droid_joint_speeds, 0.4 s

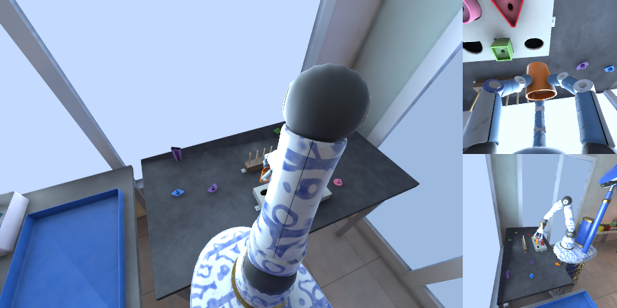R joints 41 14 -9 133 41 32 -138, 347 -221 173, 32 10 -94, 56 78 27, 31, tips 0 -24 145, 20 11 145, -20 12 145. Torso joints 581. Base. Camera 9 116 802, 59 -30 -75, -45 -89 0

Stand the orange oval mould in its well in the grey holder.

[0.11, 0.21, 0.03, 0.16, 0.48, -0.20, -0.67, 0.88, 0.000, 0.000, 0.000, 0.000, 0.000, 0.000, 0.000, 0.000, 0.000, -0.001, 0.000, 0.000, 0.000]
